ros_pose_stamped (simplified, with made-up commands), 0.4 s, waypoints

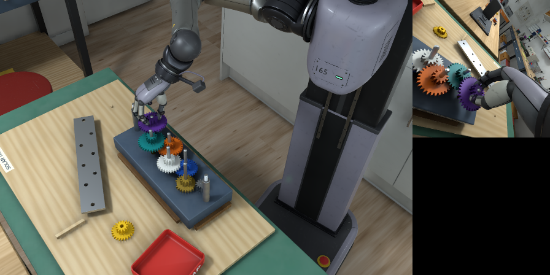R 410 -311 990, 1 0 -100, 87 -49 1, 18, tips 13 24 104, 20 55 105, 5 55 105, -8 34 53. Base. Camera 928 239 1730, -54 -40 -74, -60 80 1
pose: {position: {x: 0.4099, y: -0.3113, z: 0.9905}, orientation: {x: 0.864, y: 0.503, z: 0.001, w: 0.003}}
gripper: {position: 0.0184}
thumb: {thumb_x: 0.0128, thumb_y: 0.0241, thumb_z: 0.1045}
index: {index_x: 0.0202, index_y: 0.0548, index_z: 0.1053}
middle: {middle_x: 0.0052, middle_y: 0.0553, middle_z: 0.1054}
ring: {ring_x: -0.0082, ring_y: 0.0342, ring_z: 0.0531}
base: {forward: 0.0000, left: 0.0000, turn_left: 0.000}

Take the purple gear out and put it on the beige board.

pose: {position: {x: 0.4091, y: -0.3349, z: 1.0555}, orientation: {x: 0.873, y: 0.487, z: 0.001, w: 0.003}}
gripper: {position: 0.0034}
thumb: {thumb_x: 0.0138, thumb_y: 0.0374, thumb_z: 0.1009}
index: {index_x: 0.0183, index_y: 0.0464, index_z: 0.1036}
middle: {middle_x: 0.0052, middle_y: 0.0474, middle_z: 0.1025}
ring: {ring_x: -0.0082, ring_y: 0.0342, ring_z: 0.0511}
base: {forward: -0.0001, left: 0.0000, turn_left: 0.000}
